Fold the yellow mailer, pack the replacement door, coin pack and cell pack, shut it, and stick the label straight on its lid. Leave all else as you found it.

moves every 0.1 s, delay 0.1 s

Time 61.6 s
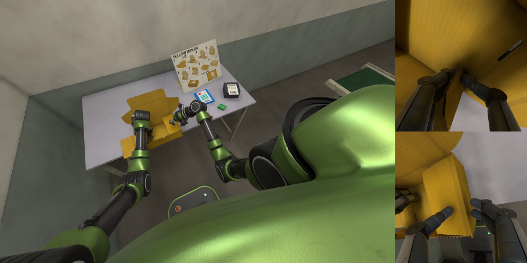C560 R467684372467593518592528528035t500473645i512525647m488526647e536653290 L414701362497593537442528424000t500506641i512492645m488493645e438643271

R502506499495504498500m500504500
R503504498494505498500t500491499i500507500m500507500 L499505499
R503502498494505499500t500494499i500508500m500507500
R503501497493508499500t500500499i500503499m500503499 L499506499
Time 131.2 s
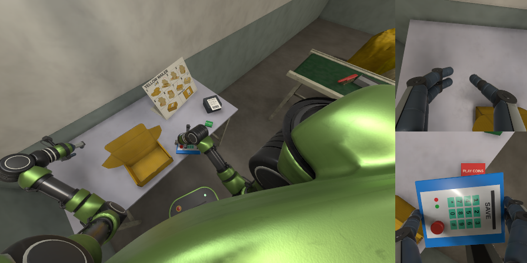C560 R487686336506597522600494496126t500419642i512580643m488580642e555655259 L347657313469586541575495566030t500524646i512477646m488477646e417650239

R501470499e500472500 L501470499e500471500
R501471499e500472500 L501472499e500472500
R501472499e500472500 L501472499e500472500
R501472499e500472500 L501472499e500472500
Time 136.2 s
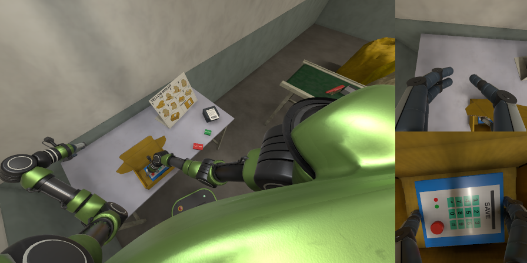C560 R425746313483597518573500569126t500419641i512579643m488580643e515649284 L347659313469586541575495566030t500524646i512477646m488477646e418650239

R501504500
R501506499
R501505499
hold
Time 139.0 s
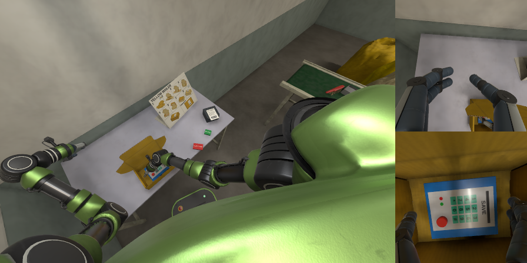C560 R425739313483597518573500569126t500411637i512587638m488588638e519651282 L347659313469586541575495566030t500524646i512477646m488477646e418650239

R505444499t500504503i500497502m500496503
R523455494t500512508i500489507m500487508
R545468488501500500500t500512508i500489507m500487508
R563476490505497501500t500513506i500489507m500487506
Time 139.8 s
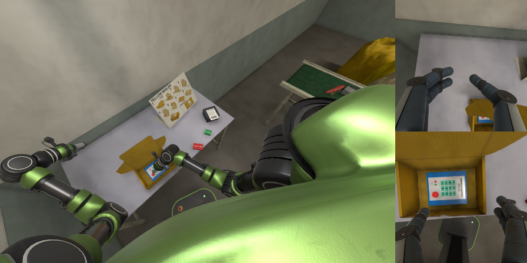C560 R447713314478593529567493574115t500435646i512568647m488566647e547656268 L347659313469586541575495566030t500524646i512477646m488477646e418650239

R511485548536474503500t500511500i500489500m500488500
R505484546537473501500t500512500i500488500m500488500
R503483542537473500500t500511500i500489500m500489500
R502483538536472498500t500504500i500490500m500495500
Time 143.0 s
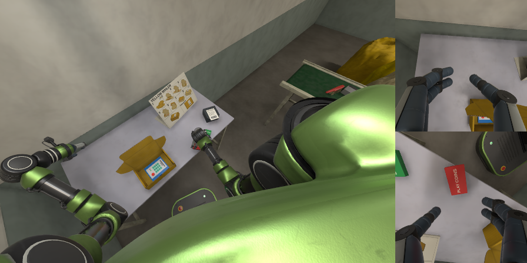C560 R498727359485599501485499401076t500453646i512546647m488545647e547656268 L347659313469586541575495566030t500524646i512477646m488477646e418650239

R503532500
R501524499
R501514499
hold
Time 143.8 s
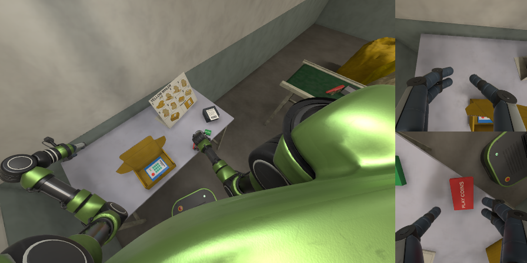C560 R500737360488599502488500401075t500453646i512546647m488545647e546656270 L347659313469586541575495566030t500524646i512477646m488477646e418650239

R509525490t500510499i500492500m500492500
R506529493t500502500i500498500m500498500
R503523497t500510499i500492499m500491499
R501513499t500497500i500501500m500502500
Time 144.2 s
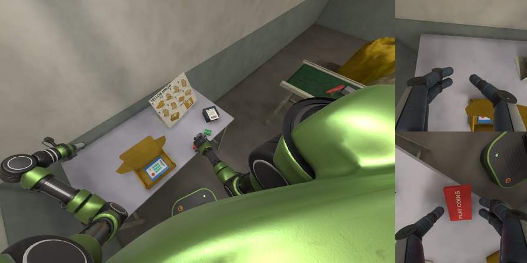C560 R502745357488599502487500401065t500459645i512541647m488541647e546656269 L347659313469586541575495566030t500524646i512477646m488477646e418650239

Rm500502500
Rt500495500
R501500499
hold
Rt500509500i500491500m500491500
Rt500512500i500488500m500488500
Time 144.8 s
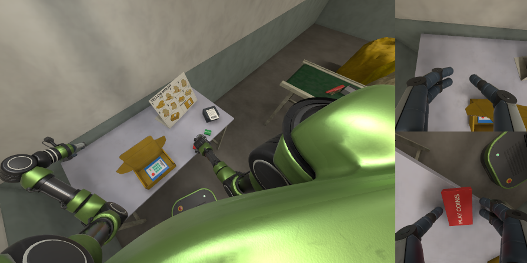C560 R502747357488599502487500401067t500457645i512542647m488541647e546656270 L347659313469586541575495566030t500524646i512477646m488477646e418650239

Rt500512500i500488500m500488500
Rt500505500i500497500m500497500
Rt500506499i500496499m500496499
Rt500513497i500490498m500490498
Rt500521494i500483496m500483496
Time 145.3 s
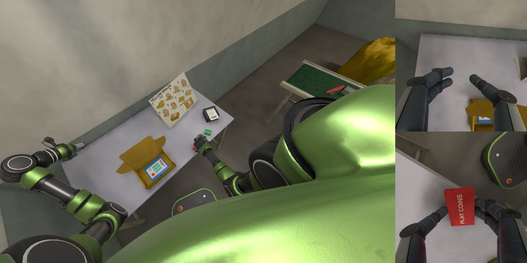C560 R502747357488599502487500401047t500468645i512532647m488532647e546656270 L347659313469586541575495566030t500524646i512477646m488477646e418650239

Rt500520494i500483496m500483496
Rt500521493i500481495m500482495
Rt500521494
hold
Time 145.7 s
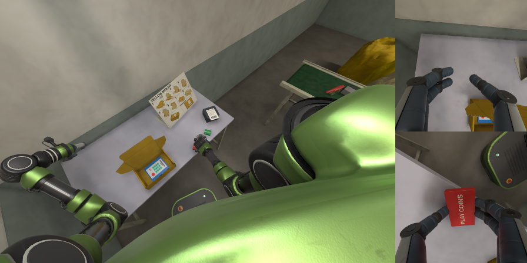C560 R502747357488599502487500401044t500470645i512531647m488531646e546656270 L347659313469586541575495566030t500524646i512477646m488477646e418650239

hold
hold
hold
R501500500
R501500501
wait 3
R501485499
R497471499500501500500
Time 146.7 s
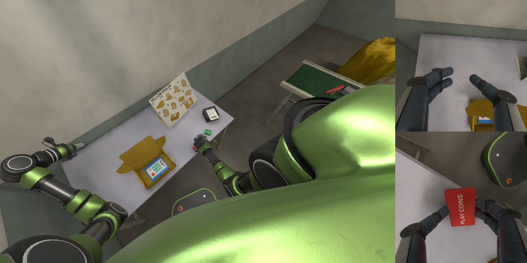C560 R502747358488599502487500401044t500470645i512531647m488531646e546656270 L347659313469586541575495566030t500524646i512477646m488477646e418650239

R479463496497503501500
R457463493495506501500
R440465489493508501500
R433466485493510501500
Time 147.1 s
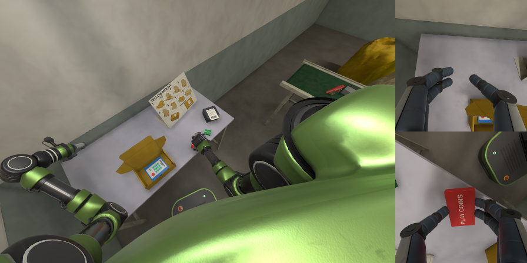C560 R494736356487599499483497401044t500470645i512531647m488531646e544656272 L347659313469586541575495566030t500524646i512477646m488477646e417650239

R433466480493511501500
R435465475494511500500
R437464470495511500500
R439466466495512500500
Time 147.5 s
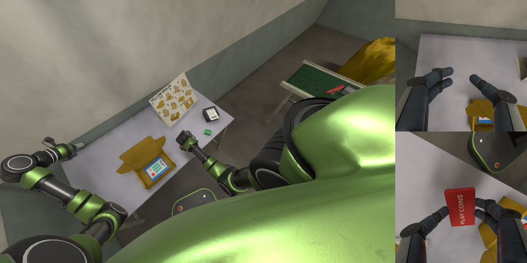C560 R473726350487599494472491405044t500470645i512531647m488531646e537655278 L347659313469586541575495566030t500524646i512477646m488477646e418650239

R440469461496514500500
R442473456497516499500
R444480450499519498500
R447489445502523497500
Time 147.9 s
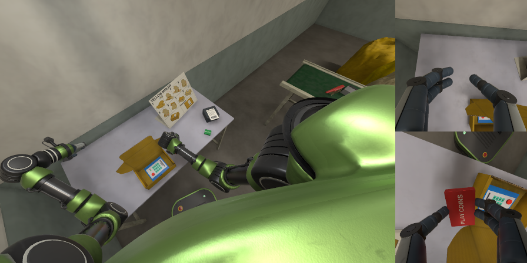C560 R456717339486599493459488409044t500470645i512531647m488531646e529654280 L347659313469586541575495566030t500524646i512477646m488477646e418650239

R452500440507528497500
R459508440511530496500
R473509455510523497500
R487505475507513498500
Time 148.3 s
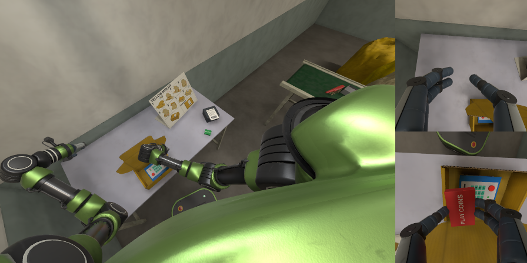C560 R438716319490599504432496427044t500470645i512531647m488531646e513649278 L347659313469586541575495566030t500524646i512477646m488477646e418650239

R497501491
R501500498
hold
R501499500499500500500
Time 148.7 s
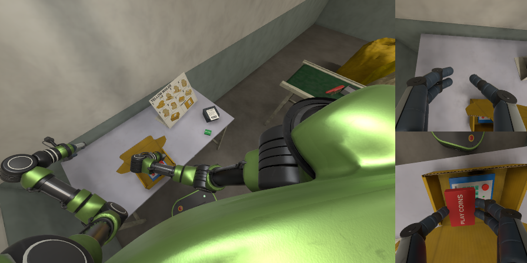C560 R436717315492599510427500432044t500470645i512531647m488531646e512649277 L347659313469586541575495566030t500524646i512477646m488477646e418650239

hold
R497507502
R491523508
R489538511
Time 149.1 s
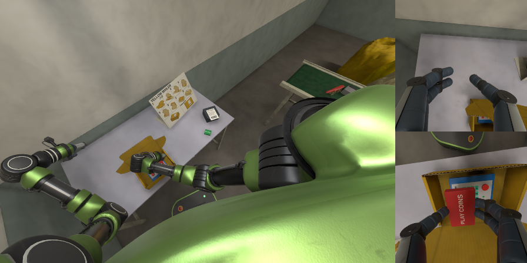C560 R436717315492599509427500432044t500470645i512531647m488531646e511648278 L347659313469586541575495566030t500524646i512477646m488477646e418650239

R492550509
R497551504
R500547500
R501535499
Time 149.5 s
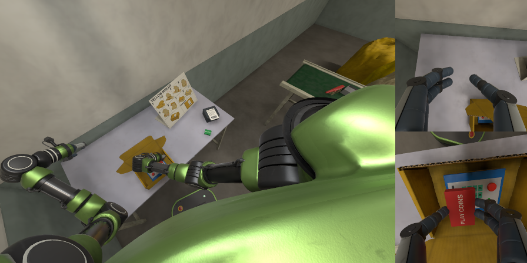C560 R433734318492599509427500432044t500470645i512531647m488531646e500642281 L347659313469586541575495566030t500524646i512477646m488477646e418650239

R502520499
R502508499
hold
hold
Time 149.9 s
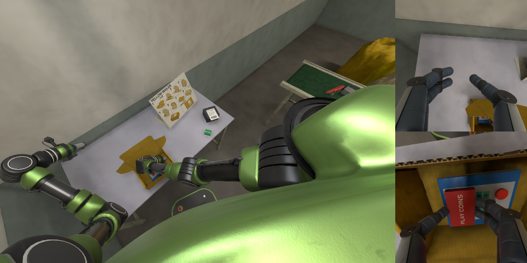C560 R433741318492599509427500432044t500470645i512531647m488531646e496640282 L347659313469586541575495566030t500524646i512477646m488477646e418650239

hold
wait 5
R502500499
R502502499
R502504499
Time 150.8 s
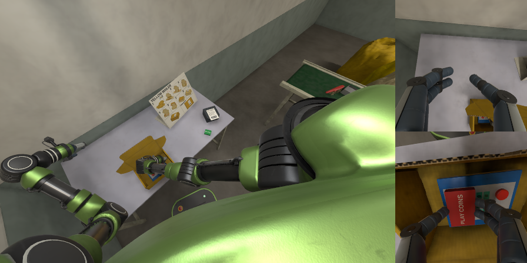C560 R433741318492599509427500432044t500470645i512531647m488531646e495639282 L347659313469586541575495566030t500524646i512477646m488477646e418650239

R502506499
R501505500
R501503500
R502498500
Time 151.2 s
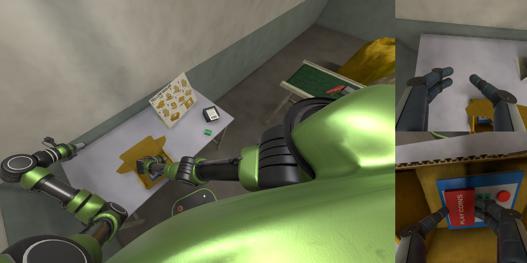C560 R433742318492599509427500432044t500470645i512531646m488530646e494638283 L347659313469586541575495566030t500524646i512477646m488477646e418650239

hold
hold
hold
hold
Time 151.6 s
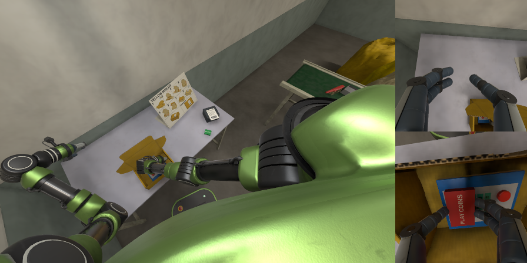C560 R433742318492599509427500432044t500470645i512531646m488530646e495639282 L347659313469586541575495566030t500524646i512477646m488477646e418650239

hold
R501499499t500511497i500491498m500491498
Rt500499500i500499500m500499500
Rt500498500i500501500m500501500
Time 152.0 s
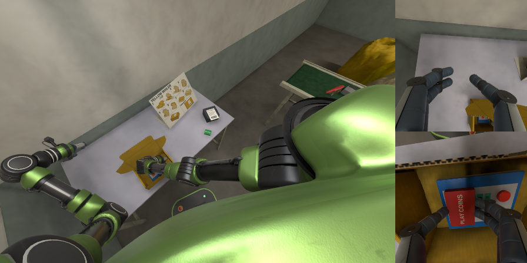C560 R433742318492599509427500432045t500468645i512531646m488531646e494639283 L347659313469586541575495566030t500524646i512477646m488477646e418650239

Rt500498500i500503500m500503500
Rt500498500i500504500m500504500
Rt500493500i500508500m500508500
Rt500493500i500508500
Ri500506500
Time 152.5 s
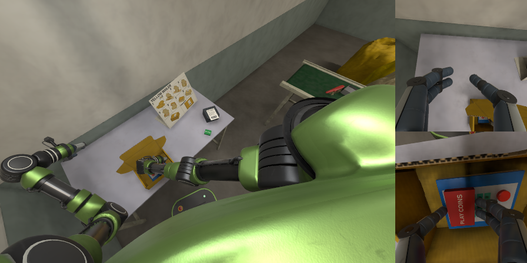C560 R433742318492599509427500432056t500463645i512536646m488536646e494638282 L347659313469586541575495566030t500524646i512477646m488477646e418650239

hold
Ri500501500
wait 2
R502484500
R502469499
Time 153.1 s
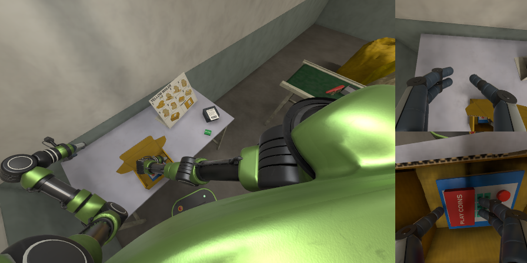C560 R433742318492599509427500432063t500459645i512540646m488540646e494638283 L347659313469586541575495566030t500524646i512477646m488477646e418650239

R503456499
R504452498
R503450498
R506453501500499500500t500496500i500504500m500504500
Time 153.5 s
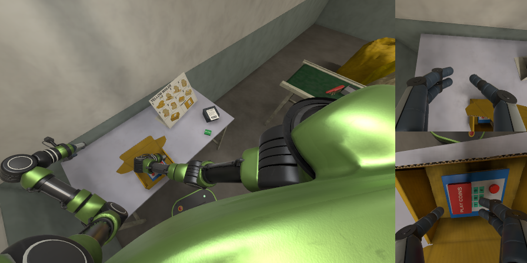C560 R433731318491599509427500432063t500459645i512540646m488540646e503644280 L347659313469586541575495566030t500524646i512477646m488477646e418650239

R522464514495494501500
R542478530490487501500
R558488543488482501500
R565492549489480501500
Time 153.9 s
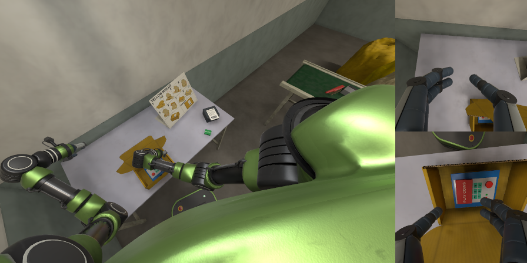C560 R440718323490599502432495426070t500456645i512544646m488543646e517650281 L347659313469586541575495566030t500524646i512477646m488477646e419650239

R564495553493482501500
R560498556496484501500
R555503559499487501500
R553506560500488500500
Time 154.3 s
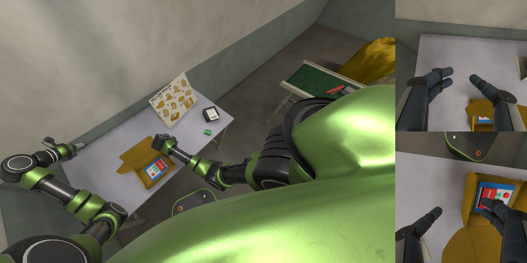C560 R459717340489599491449487415071t500456645i512544646m488543646e528653282 L347659313469586541575495566030t500524646i512477646m488477646e418650239

R553509560501490499500
R554509560502491499500
R556510558503493499500
R558510556504493499500
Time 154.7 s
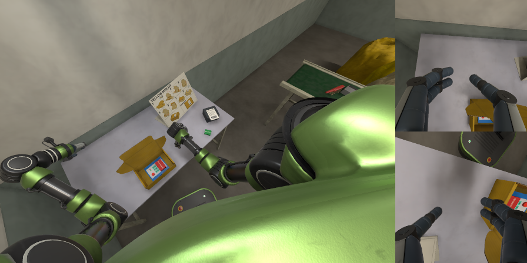C560 R476720360491599489459487410071t500456645i512544646m488543646e532653286 L347659313469586541575495566030t500524646i512477646m488477646e418650239

R561510553505494498500
R563509550505494497500
R565509547506495496500
R567508544506495496500
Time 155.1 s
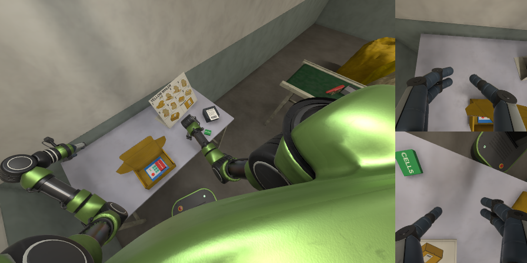C560 R492723375493599492464490407071t500456645i512544646m488543646e534653289 L347659313469586541575495566030t500524646i512477646m488477646e418650239

R569507540506495496500
R567508536506496496500
R550515524505497496500
R528524513
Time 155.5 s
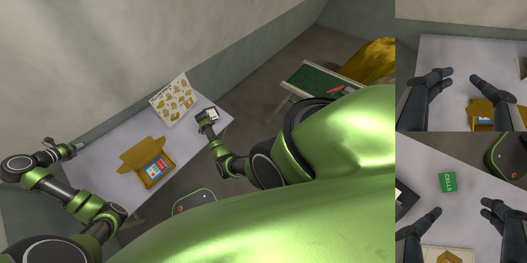C560 R514725389497600498470497405071t500456645i512544646m488543646e538652293 L347659313469586541575495566030t500524646i512477646m488477646e418650238

R510531504
R502531500
R500523499
hold
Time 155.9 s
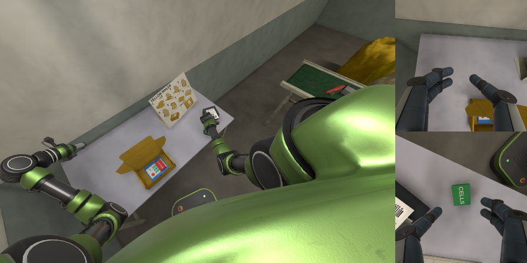C560 R521735393500600500471500404071t500456645i512544646m488543646e538651297 L347659313469586541575495566030t500524646i512477646m488477646e418650239

hold
hold
hold
R505506495500501500500t500503500i500498500m500498500
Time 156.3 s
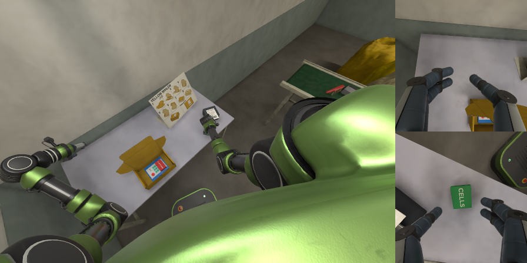C560 R521737393500600501471501404071t500456645i512544646m488543646e538651297 L347659313469586541575495566030t500524646i512477646m488477646e418650238

R509514491t500509500i500493500m500493500
R510525490t500503500i500498500m500498500
R506530493t500510500i500492500m500492500
R503524497t500498500i500500501m500501500
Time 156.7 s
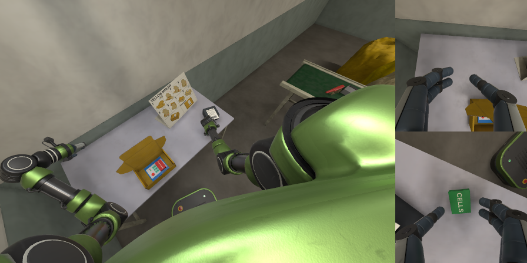C560 R523741391500600501470500405061t500461645i512540646m488540646e539651297 L347659313469586541575495566030t500524646i512477646m488477646e418650239

hold
Ri500502500
Rt500497501
hold
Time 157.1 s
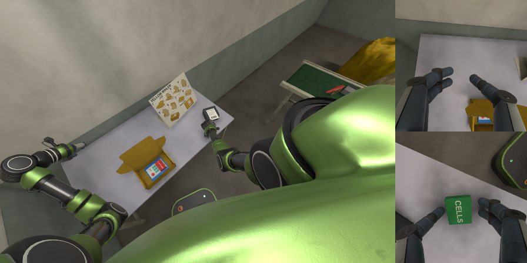C560 R523747390500600501470500405064t500459645i512540647m488540646e538650299 L347659313469586541575495566030t500524646i512477646m488477646e418650238

hold
Rt500509500i500491500m500492501
Rt500512500i500488500m500488501
Rt500512500i500488500m500488500
Rt500505500i500489500m500488500
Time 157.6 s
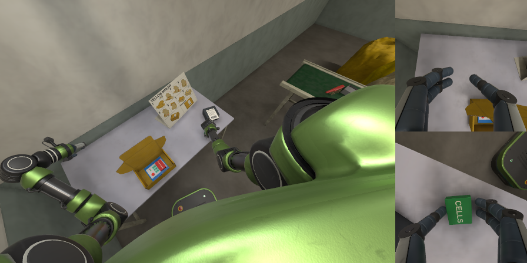C560 R523747390500600501470501405048t500467646i512532647m488533647e538650299 L347659313469586541575495566030t500524646i512477646m488477646e418650239

Rt500506498i500496499m500496499
Rt500514496i500491498m500492498
Rt500523493i500486496m500488496
Rt500522493i500484495m500485496
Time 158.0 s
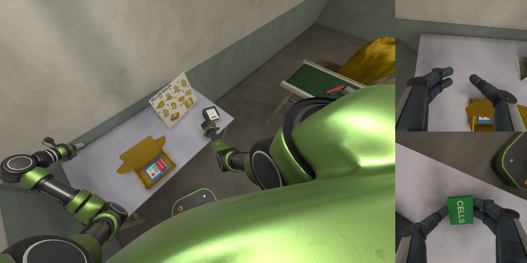C560 R523747390500600501470500405041t500470645i512529647m488529647e538650299 L347659313469586541575495566030t500524646i512477646m488477646e418650238

Rt500522493i500482495m500483495
Ri500481495
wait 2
R501485499
R497472498500501501500
R480469490498503501500
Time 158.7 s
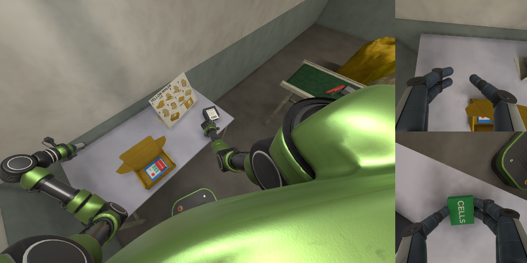C560 R523746390500600501470500405040t500472645i512529647m488529647e538651299 L347659313469586541575495566030t500524646i512477646m488477646e418650238

R460475480496505502500
R444483471494507502500
R438486466494508502500
R438486462495509502500
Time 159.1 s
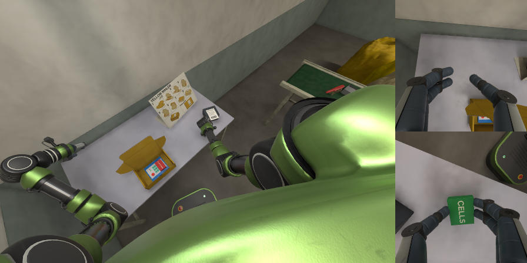C560 R511737384498600497465496407040t500472645i512529647m488529647e536652293 L347659313469586541575495566030t500524646i512477646m488477646e418650239

R440486459495510501500
R443484456496511501500
R445484454497511500500
R447483451498511500500
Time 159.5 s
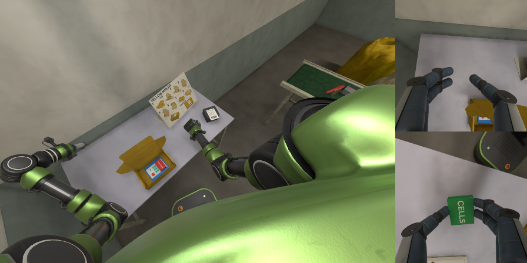C560 R494733373496600493456492411040t500472645i512529647m488529647e533652291 L347659313469586541575495566030t500524646i512477646m488477646e418650238

R449482449499511499500
R452481446499512499500
R455480444500512498500
R458479442501513498500
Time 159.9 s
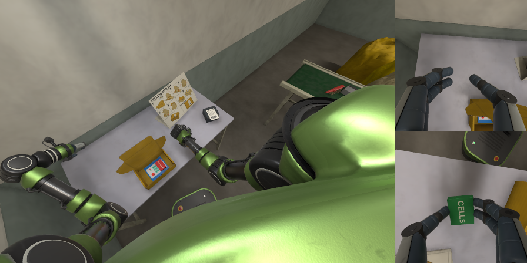C560 R477728357497600492445492417040t500472645i512529647m488529647e529653286 L347659313469586541575495566030t500524646i512477646m488477646e418650239

R459479440503513498500
R459480440504512498500
R458482441504511498500
R453485446503509498500
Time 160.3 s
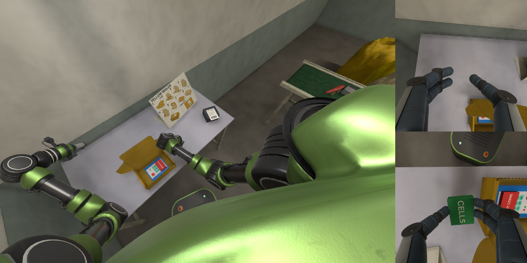C560 R462721336498600497433497426040t500472645i512529647m488529647e524652281 L347659313469586541575495566030t500524646i512477646m488477646e418650239

R448488450502507499500
R442492456
R442494462501502500500
R457496474
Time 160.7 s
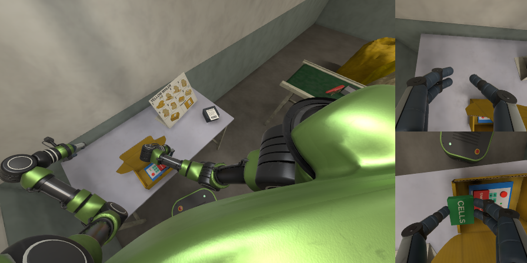C560 R447718322500600500427500431040t500472645i512529647m488529647e515650280 L347659313469586541575495566030t500524646i512477646m488477646e418650239

R477497485
R493498494
hold
hold
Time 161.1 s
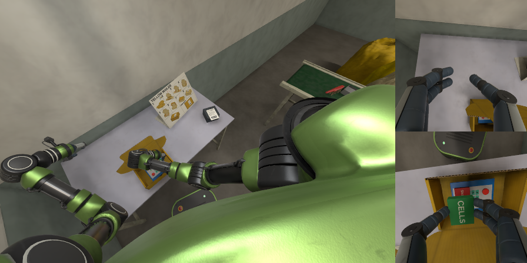C560 R437717315500600501427500432040t500472645i512529647m488529647e507646280 L347659313469586541575495566030t500524646i512477646m488477646e419650239

hold
R494512505
R489524509500501500500
R489536509
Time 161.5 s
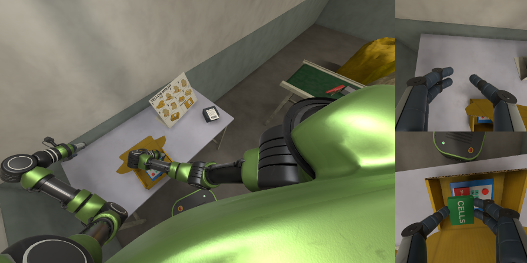C560 R436717315500600500427500432040t500472645i512529647m488529647e505646280 L347659313469586541575495566030t500524646i512477646m488477646e418650239

R493541506
R498542503
R500538501
R502526499
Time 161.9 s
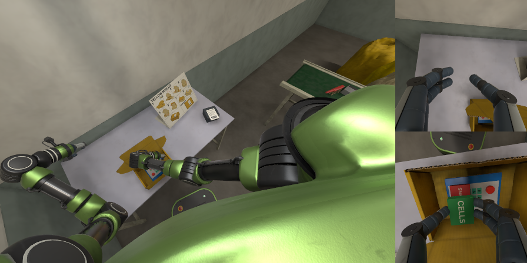C560 R433730318500600500426500432040t500472645i512529647m488529647e496640283 L347659313469586541575495566030t500524646i512477646m488477646e419650239

hold
Rt500520494i500481494
hold
hold
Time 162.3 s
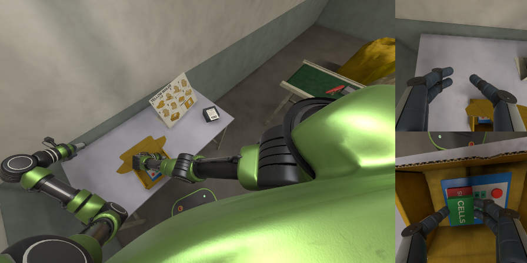C560 R433737318500600500426500432040t500472645i512529647m488529647e491636285 L347659313469586541575495566030t500524646i512477646m488477646e419650239

R501499500
R501501500
R501504500
R501506500
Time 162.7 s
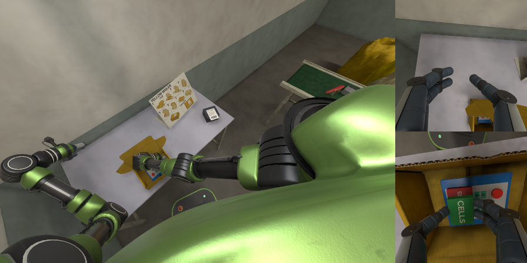C560 R433738318500600500426500432040t500471645i512529647m488528647e490635285 L347659313469586541575495566030t500524646i512477646m488477646e418650239

R501506499
hold
R502498499
hold
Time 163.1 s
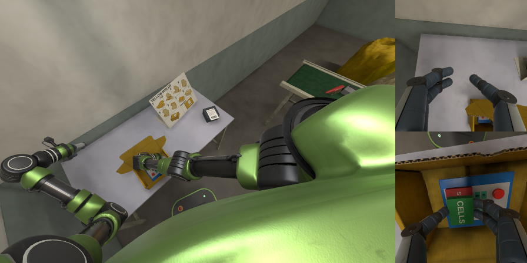C560 R432739318500600500426500432040t500471645i512528646m488528646e486632286 L347659313469586541575495566030t500524646i512477646m488477646e418650239

hold
hold
hold
hold
